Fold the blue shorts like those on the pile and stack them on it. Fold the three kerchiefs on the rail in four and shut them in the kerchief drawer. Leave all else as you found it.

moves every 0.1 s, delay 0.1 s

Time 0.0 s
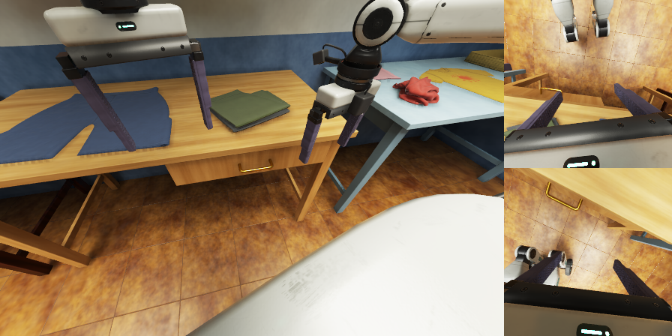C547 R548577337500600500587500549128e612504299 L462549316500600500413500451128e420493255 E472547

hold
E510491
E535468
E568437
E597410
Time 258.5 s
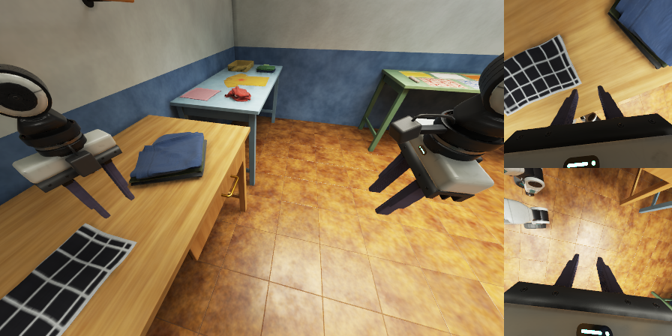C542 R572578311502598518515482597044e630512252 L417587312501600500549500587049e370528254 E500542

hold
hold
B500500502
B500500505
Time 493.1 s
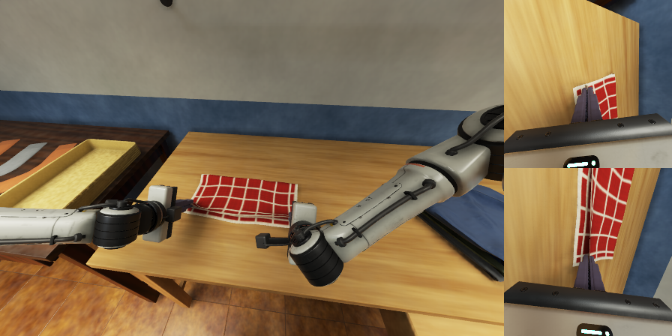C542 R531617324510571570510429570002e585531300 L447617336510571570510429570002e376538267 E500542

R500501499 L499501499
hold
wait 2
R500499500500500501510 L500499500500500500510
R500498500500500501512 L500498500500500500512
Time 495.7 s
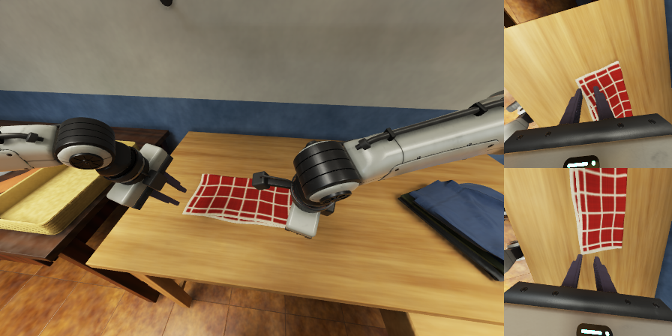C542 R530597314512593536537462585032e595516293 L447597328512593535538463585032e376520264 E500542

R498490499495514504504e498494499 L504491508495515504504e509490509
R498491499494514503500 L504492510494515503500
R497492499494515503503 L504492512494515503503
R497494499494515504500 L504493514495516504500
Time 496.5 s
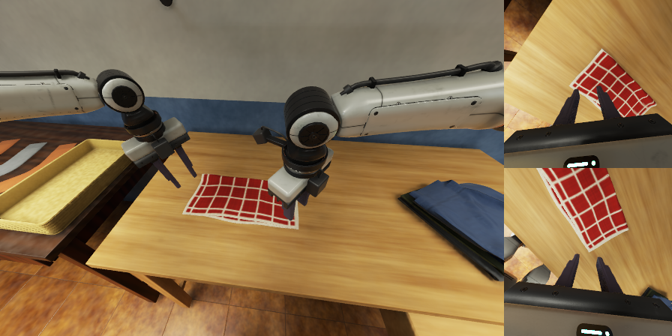C542 R527591313513598514574481565043e592514294 L450591339513598512576482562043e388516277 E500542

R498500501497508502500 L504500512498508502500
R499500500498504501500 L502499507499505501500
L500500502
hold
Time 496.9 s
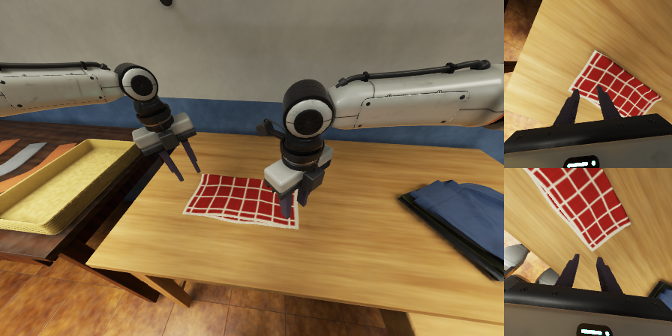C542 R526591313512599508581486557043e592515294 L451591343512599507583486554043e394517283 E500542

hold
R495501502501502501503 L505501504500502501503e506496503
R488502504501505502500 L511501508500504501500
R482505505501508503500 L518503512500507502500
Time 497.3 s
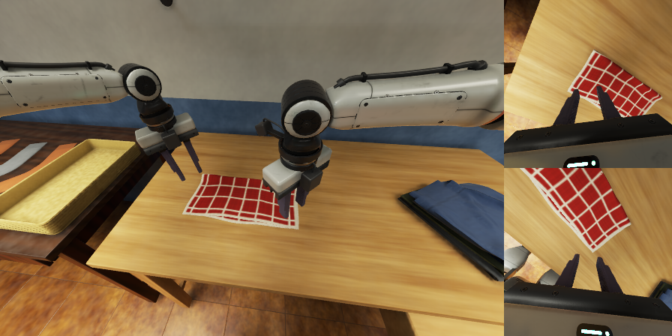C542 R524591314511599509582486555043e591516294 L453591345511599507584487552043e395516284 E500542

R478506506501510503505 L523505514500510502505
R476507507501511503500e481501507 L525506516500511503500
R475508508502512504500e482500506 L525507515499511503500
R476509508502513504500 L525509514499511503500
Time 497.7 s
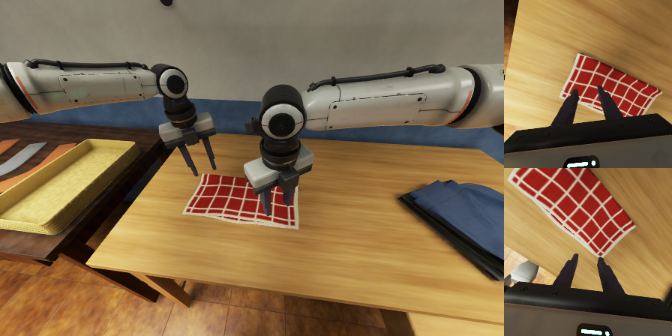C542 R515594316508599509590489542048e584516297 L463593351508600504592491539048e406517291 E500542

R477511507502513504503 L525510514500512503503
R477512507502513504500 L525512513500512503500
R477513507502513505500 L525512512500512503500e535508510
R478514507502513505500 L525513510500513503500e536509509
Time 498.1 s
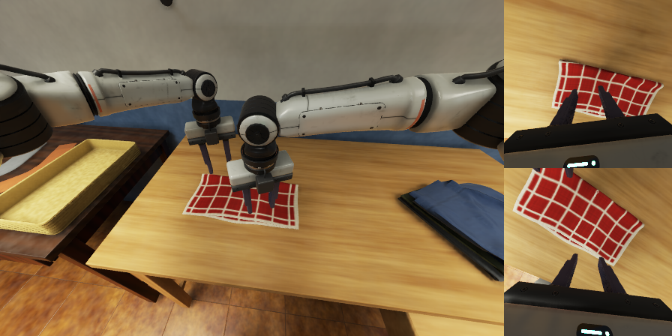C542 R504599319504599510597494522051e576518300 L474598357504600502597495522051e421522298 E500542

R479514507502514505503 L525514509500513503503e536511507
R480515507502513504500 L525516507500512502500
R481516507502511502500 L525517506500511502500
R482518507503509501500 L524518505501510501500
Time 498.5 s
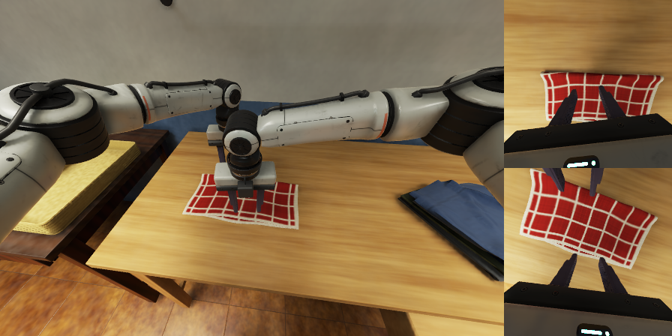C542 R495605322500599512600499502054e569522302 L485604360500600500600500503054e437527301 E500542

R485519506503508501500 L522520504501509500500
R490522504502507501500 L516524503501507500500
R494525503502506500500 L510527502500505500500
R497522502e492509501 L504523502500503500500
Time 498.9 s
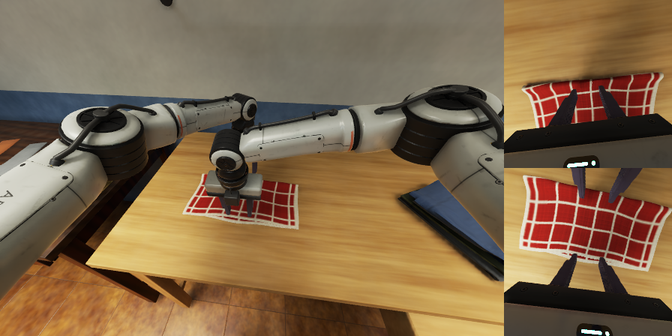C542 R489614325501599515600500490054e561527303 L493614362500600500600500490054e449534302 E500542

R499516501e496504500 L501517501
R500508500e501502500 L500509500
hold
hold
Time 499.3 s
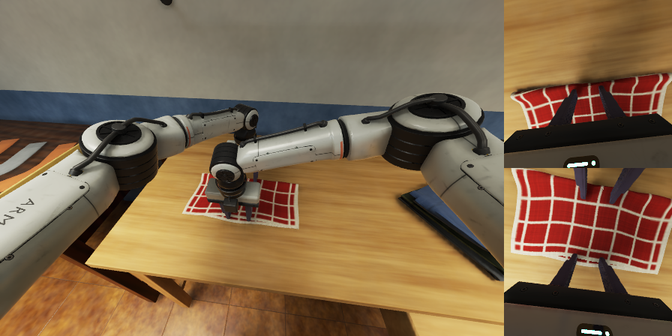C542 R489620325502599516599500489054e558530304 L494620362500600500599500489054e452540301 E500542

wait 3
R500500500
R500501499 L500501500
R500502498
R500503498
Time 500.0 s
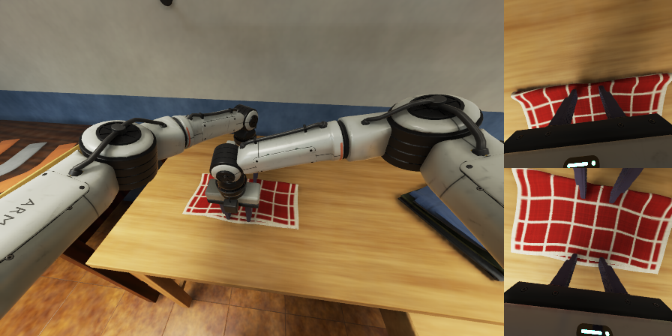C542 R489620325502599516599500489054e558530304 L494620362500600500599500489054e451539301 E500542

R500503500 L500502500
R500503500
R500503500500500500497 L500501500500500500497
L500501500
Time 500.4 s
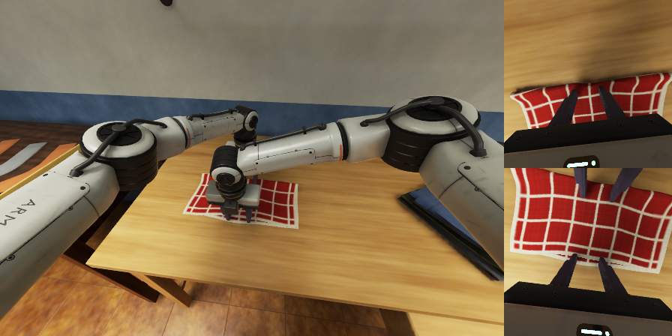C542 R489621324502599516599500489054e558531304 L494621362500600500599500489054e451540302 E500542

hold
R500502500499500500497 L500502501
hold
hold
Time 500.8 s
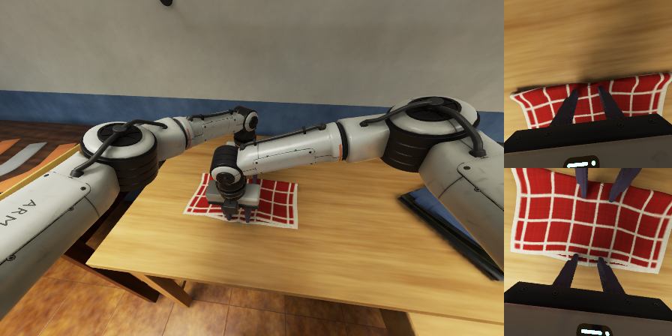C542 R489621324502599516599500489048e558531304 L494621362500600501599500489051e451540302 E500542

R500503500 L500501500
L500502500
hold
R500503500500500500503
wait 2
L500502500
R500503500500500500497
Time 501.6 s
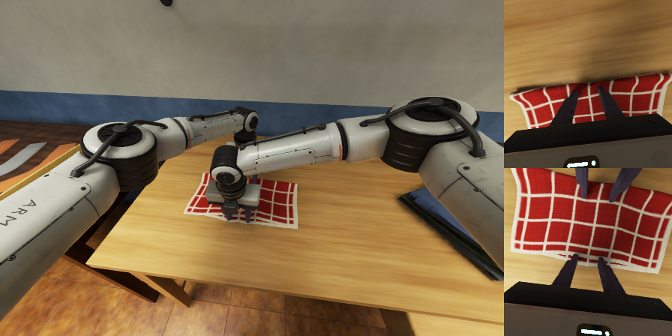C542 R489621325502599516599500489051e558531304 L494621362500600501599500489051e451540302 E500542

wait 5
L500503500
R500502500500500500503
L500502500
R500503500
